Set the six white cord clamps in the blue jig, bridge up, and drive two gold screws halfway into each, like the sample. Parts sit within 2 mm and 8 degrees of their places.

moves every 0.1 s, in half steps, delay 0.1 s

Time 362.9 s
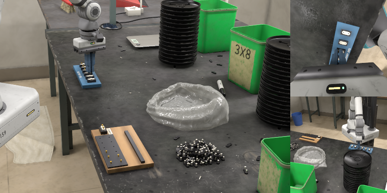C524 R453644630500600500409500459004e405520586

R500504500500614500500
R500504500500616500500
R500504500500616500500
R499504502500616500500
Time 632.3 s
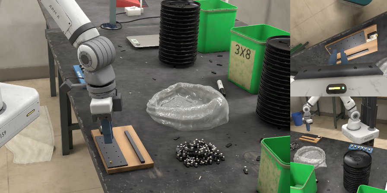C524 R484637487513599501492500600011e415524528

R509524462500448497500
R504520478500458497500
R502516491500472497500
R500510497498486499500
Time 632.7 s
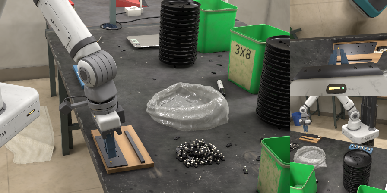C524 R485641481514599506462500593011e418527523

hold
hold
hold
R500506500500506500500
R500512500500510500500
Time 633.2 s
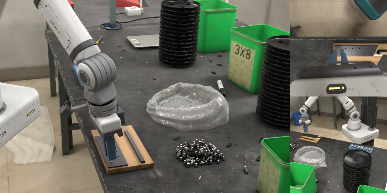C524 R485642481514599505461500592011e419528523

R499514502502508501500
R500512500
R500510500
R500508500
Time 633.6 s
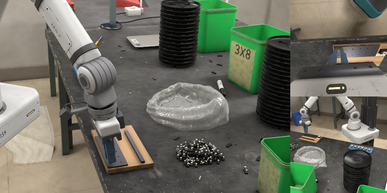C524 R485645481513599505465500594011e420529522

R500506500
hold
hold
hold
